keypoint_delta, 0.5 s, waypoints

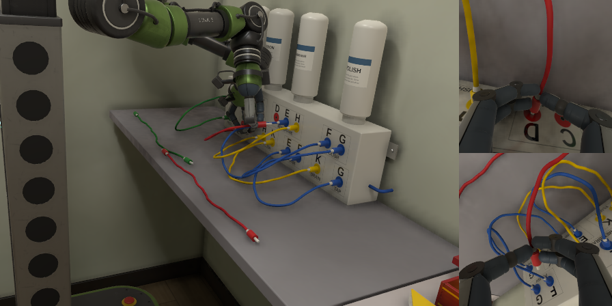R 86 288 1008, 23 96 15, 13 -18 97, 2, tips 0 -12 129, 12 4 131, -12 11 131. L 72 398 1316, 10 99 7, -59 1 81, 3, tips 0 14 128, 12 -3 130, -12 -11 131. Base. Camera 436, 3 34 94, 100 -9 0

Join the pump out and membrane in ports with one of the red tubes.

R501500500500500505499501496t500505497i500495497m500496498 L504499502503500496497500503t500488493i500510494m500510494 B500500500
